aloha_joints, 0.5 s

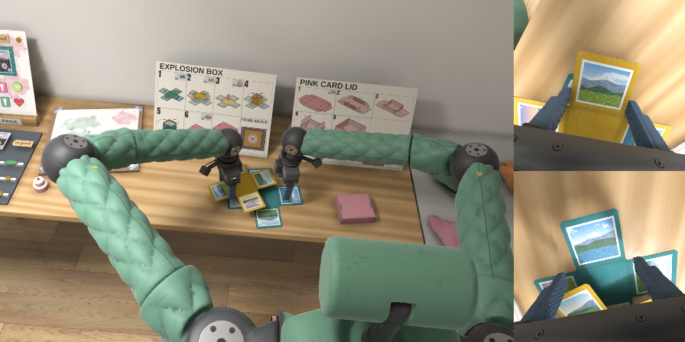R joints 89 16 -106 87 91 -70 -28, 796 99 58, -1 6 -100, -99 -16 0, 90. L joints 100 47 -122 102 92 -64 -12, 775 288 53, -1 0 -100, 90 43 -1, 74. Torso joints 689. Base. Camera -249 225 1314, 66 -2 -75, 4 -100 6
[1.744, 0.822, -2.135, 1.774, 1.598, -1.119, -0.217, 0.67, 1.550, 0.283, -1.852, 1.527, 1.585, -1.222, -0.492, 0.81, 0.689, 0.000, 0.000, 0.000]

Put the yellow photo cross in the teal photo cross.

[1.716, 0.729, -2.105, 1.765, 1.594, -1.118, -0.376, 0.65, 1.496, 0.410, -1.737, 1.583, 1.686, -1.077, -0.612, 0.27, 0.691, 0.000, 0.000, 0.001]
